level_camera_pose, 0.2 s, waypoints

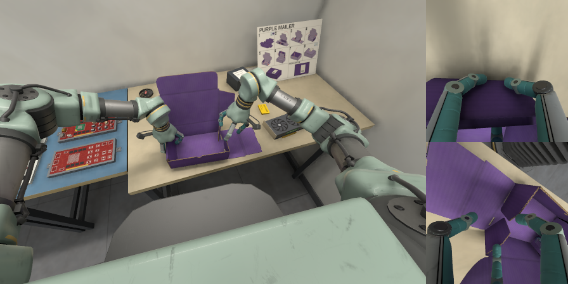R 70 543 430, -26 96 -6, -94 -26 -21, 77, tips 0 -47 147, 37 24 146, -42 24 147. L -196 603 402, -4 99 11, -73 -11 67, 39, tips 0 23 143, 26 -15 148, -25 -16 141. Base. Head -13 55. Camera 627, 0 82 57, 100 0 0
R518636358474596494406474479077t500500500i500500500m500500500 L451651351496599511427489567039t500500500i500500500m500500500 B500500500 E500500

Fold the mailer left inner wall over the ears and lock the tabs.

R519633357474596495406474480095t500499500i518505500m491505499 L451651351496599511427489567037i499500500m501501499 E501500
